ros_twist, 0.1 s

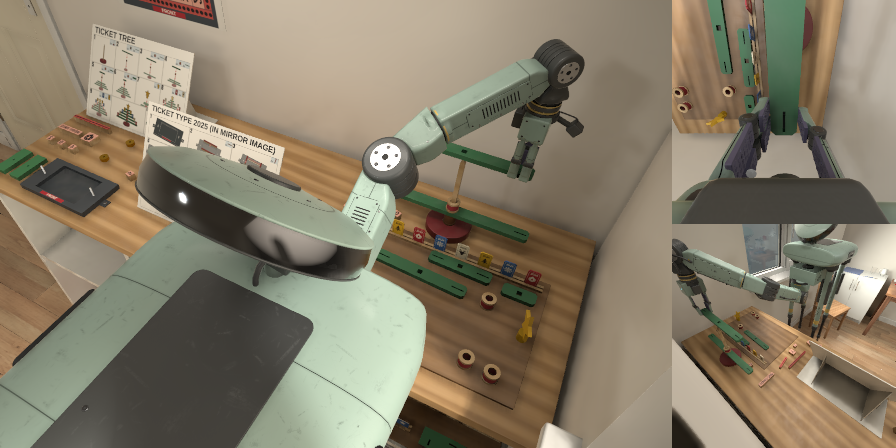R 800 -199 278, -1 0 -100, 100 -1 -1, 33. Base. Camera -133 -242 986, 60 33 -73, 48 -88 0

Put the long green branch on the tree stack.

twist: {linear: {x: 0.045, y: -0.006, z: -0.007}, angular: {x: 0.00, y: 0.00, z: 0.00}}
gripper: {position: 0.020}
cmd_vel: {linear: {x: 0.000, y: 0.000}, angular: {z: 0.00}}
